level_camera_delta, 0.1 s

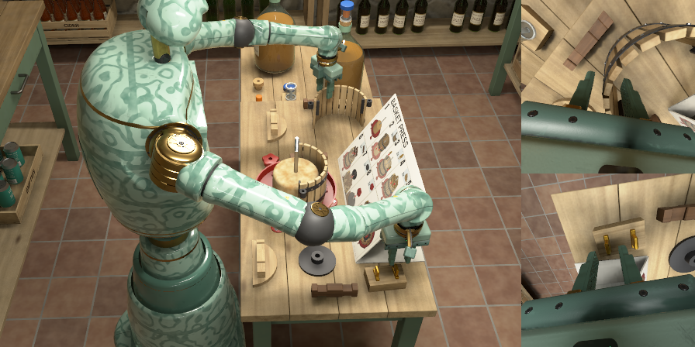R 339 1256 966, 0 100 1, -99 0 -13, 32. L 201 1257 1681, 0 100 0, 58 0 -82, 40. Base. Camera 1366, -1 70 71, 100 1 0

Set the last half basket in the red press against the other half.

R500500500500500500500 L500506500501500499464
